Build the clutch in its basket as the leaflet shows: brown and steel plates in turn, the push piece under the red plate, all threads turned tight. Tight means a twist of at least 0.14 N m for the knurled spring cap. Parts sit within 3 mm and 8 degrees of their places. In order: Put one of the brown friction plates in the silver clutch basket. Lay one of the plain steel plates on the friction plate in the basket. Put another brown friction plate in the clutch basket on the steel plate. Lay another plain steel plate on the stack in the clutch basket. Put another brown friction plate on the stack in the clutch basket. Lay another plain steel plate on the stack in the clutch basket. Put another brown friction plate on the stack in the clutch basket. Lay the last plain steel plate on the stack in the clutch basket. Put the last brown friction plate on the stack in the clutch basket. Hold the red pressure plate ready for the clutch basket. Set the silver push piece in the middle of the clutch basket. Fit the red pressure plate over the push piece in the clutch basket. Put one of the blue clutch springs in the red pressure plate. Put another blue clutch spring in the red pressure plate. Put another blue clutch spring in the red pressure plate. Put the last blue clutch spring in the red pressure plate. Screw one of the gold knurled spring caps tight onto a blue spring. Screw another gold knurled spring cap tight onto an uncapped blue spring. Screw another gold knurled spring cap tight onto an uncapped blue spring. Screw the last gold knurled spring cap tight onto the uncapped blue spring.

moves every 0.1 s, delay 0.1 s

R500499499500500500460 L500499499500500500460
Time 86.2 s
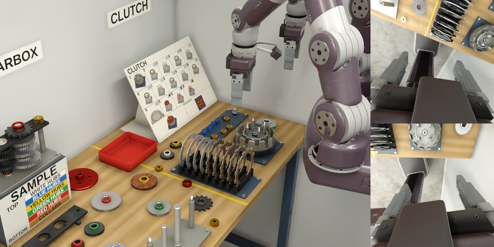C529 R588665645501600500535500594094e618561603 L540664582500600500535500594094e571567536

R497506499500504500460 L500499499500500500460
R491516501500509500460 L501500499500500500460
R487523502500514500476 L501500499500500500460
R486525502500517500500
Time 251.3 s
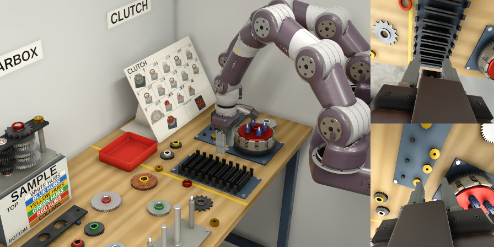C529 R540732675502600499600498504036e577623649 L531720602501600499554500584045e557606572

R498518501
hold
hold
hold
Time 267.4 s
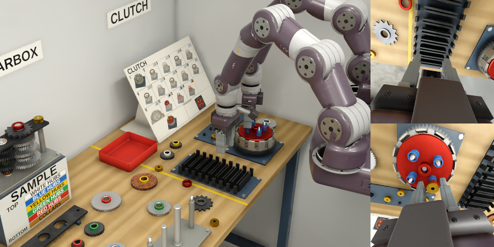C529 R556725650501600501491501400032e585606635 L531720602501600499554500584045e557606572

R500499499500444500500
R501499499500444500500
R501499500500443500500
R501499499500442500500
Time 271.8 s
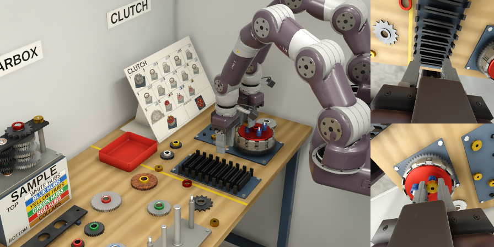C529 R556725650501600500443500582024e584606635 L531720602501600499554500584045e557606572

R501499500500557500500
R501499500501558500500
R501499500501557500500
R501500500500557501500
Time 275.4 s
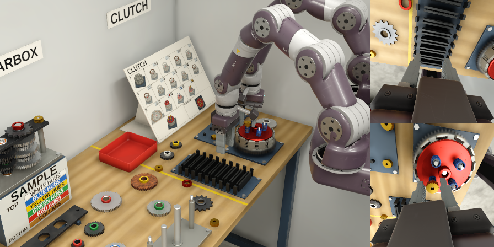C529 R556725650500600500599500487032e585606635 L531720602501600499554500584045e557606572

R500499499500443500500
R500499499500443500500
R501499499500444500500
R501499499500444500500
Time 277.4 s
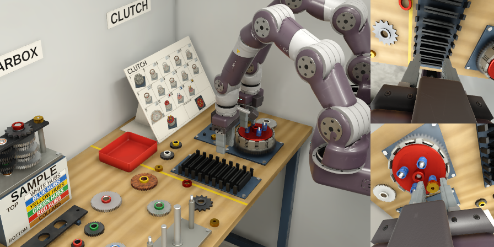C529 R556725650501600500431501427032e584606635 L531720602501600499554500584045e557606572

R501499499
R501499499500500500468
hold
hold
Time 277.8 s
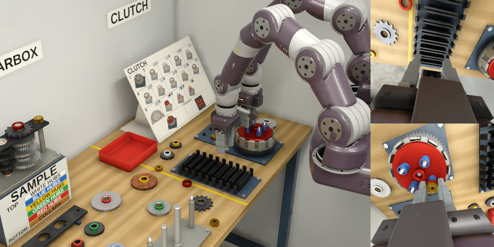C529 R556725650501600500436501423024e584606635 L531720602501600499554500584045e557606572

hold
R501499500500503500500
R501499500500521500500
R501499500500542501500
R501499500500555501500
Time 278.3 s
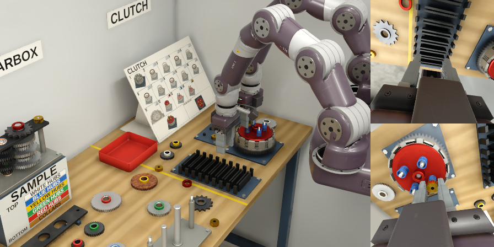C529 R556725650501600500422501438024e584606635 L531720602501600499554500584045e557606572

R501499500500557500500
R501499500500558500500
R501499500500557500500
R501499500500557500500
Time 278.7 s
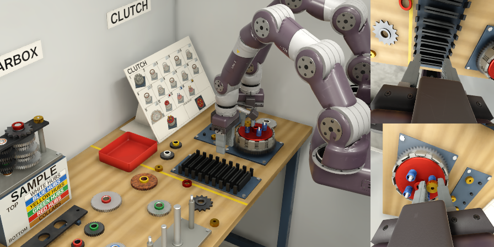C529 R556725650501600500401501515024e585606635 L531720602501600499554500584045e557606572

R501499500500557500500
R501499500500557500500
R501499500500557500500
R501499500500557500500
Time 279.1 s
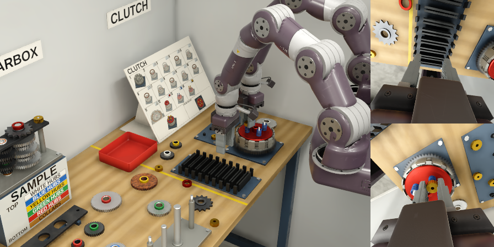C529 R556725650501600500444500583024e585606635 L531720602501600499554500584045e557606572

R501499500500557500500
R501499500501558500500
R501499500501557500500
R501499500500557501500
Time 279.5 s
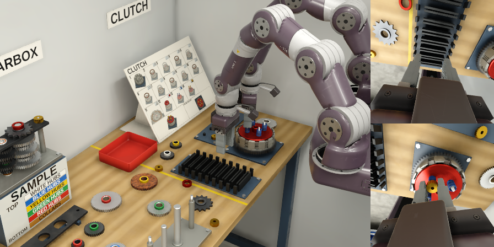C529 R556725650501600500523499597024e584606635 L531720602501600499554500584045e557606572

R501499500500557501500
R501499500500557500500
R501499500500557500500
R501499500500557500500
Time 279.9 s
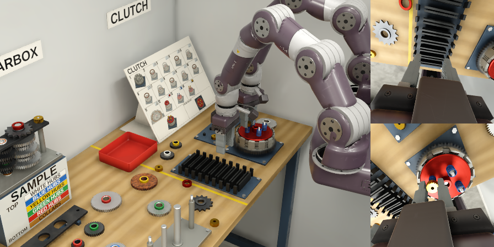C529 R556725650501600500587499549024e585606635 L531720602501600499554500584045e557606572

R501499499500557500500
R501499499501557500500
R501499499501557500500
R501499500500557501500
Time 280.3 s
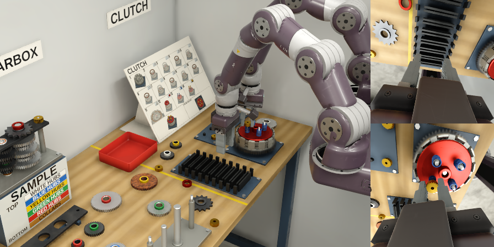C529 R556725650501600500595499469024e584606635 L531720602501600499554500584045e557606572

R501499500500557501500
R501499500500557500500
R501499500500558500500
R501499500500558500500
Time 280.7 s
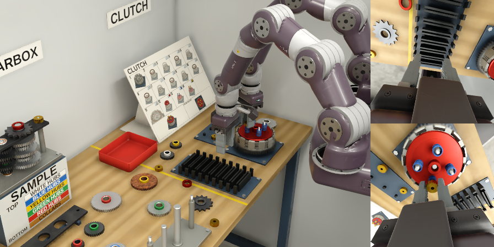C529 R556725650501600500541500409024e585606635 L531720602501600499554500584045e557606572

R501499500501554500500
R501499500501536500500
R501499500500515500500
hold
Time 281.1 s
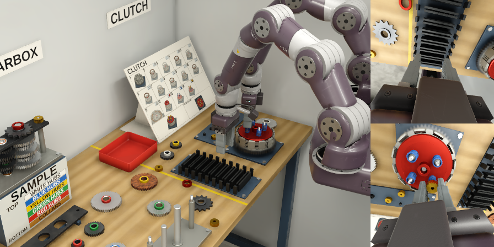C529 R556725650501600500480500402024e585606635 L531720602501600499554500584045e557606572

hold
R501499500500499500510
R501499500500499500508
hold
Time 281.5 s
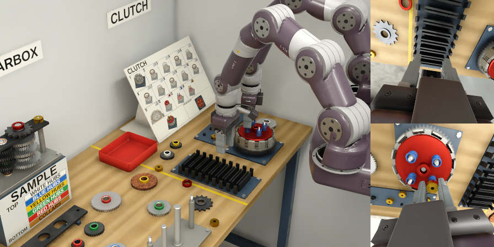C529 R556725650501600500479500402034e585606635 L531720602501600499554500584045e557606572

hold
R501499498501498500500
R501499498501480500500
R500499499500459500500
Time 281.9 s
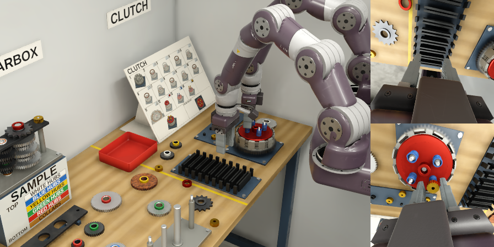C529 R556725650501600501483501401032e585606635 L531720602501600499554500584045e557606572

R500499499500448500500
R501499499500446500500
R501499499500446500500
R501499499500445500500
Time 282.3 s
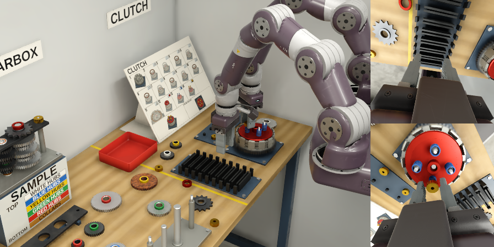C529 R556725650501600500554500416032e585606635 L531720602501600499554500584045e557606572

R501499499500445500500
R501499499500446500500
R500499499500445500500
R500499499500445499500
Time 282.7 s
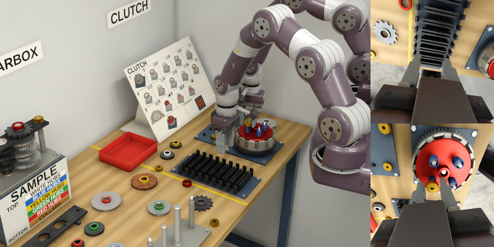C529 R556725650500600500598500479032e585606635 L531720602501600499554500584045e557606572

R501500499500445499500
R501500499500446500500
R501499499500446500500
R501498499500445500500
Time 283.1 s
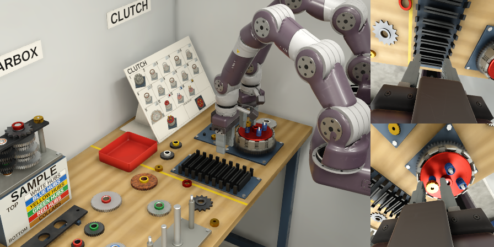C529 R556725650501600500583499555032e584606635 L531720602501600499554500584045e557606572

R501499499500445500500
R501499500500446500500
R500499500500446500500
R500499499501446500500
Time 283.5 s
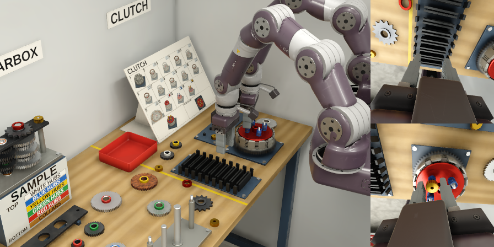C529 R556725650501600500520500598032e585606635 L531720602501600499554500584045e557606572

R501499499501445500500
R501499499500445500500
R501499499500445500500
R501499499500445500500
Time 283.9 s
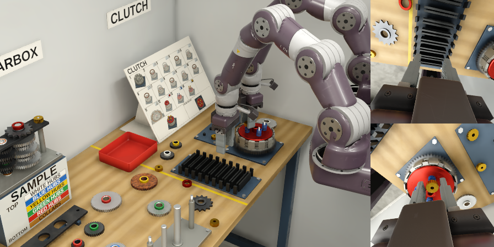C529 R556725650501600500443500582032e585606635 L531720602501600499554500584045e557606572

R501499499500446500500
R500499499500446500500
R500499499501446500500
R501499499501445500500
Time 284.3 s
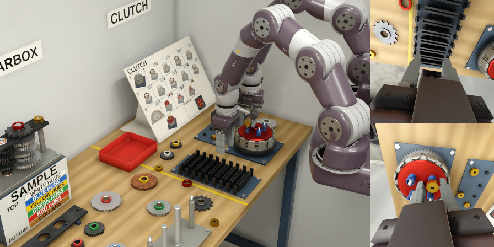C529 R556725650501600500402501518032e584606635 L531720602501600499554500584045e557606572

R501499499500445500500
R501499499500448500500
R501499499500466500500
R501499499500486500500
